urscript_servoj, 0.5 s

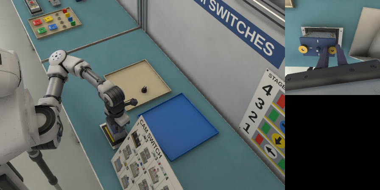R joints -74 95 72 141 -107 -98 87, 531 14 98, 0 0 -100, 41 -91 0, 20. Torso joints 644. Base. Camera 402 -658 1153, 22 60 -77, 94 -34 0
servoj([-1.2888, 1.6511, 1.2576, 2.4601, -1.8674, -1.7019, 1.5199])
rq_move(208)
set_torso([0.644])
set_base([0.000, 0.000, 0.0000])

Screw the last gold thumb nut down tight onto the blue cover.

servoj([-1.2845, 1.6448, 1.2510, 2.4599, -1.8676, -1.7125, 2.1366])
rq_move(173)
set_torso([0.642])
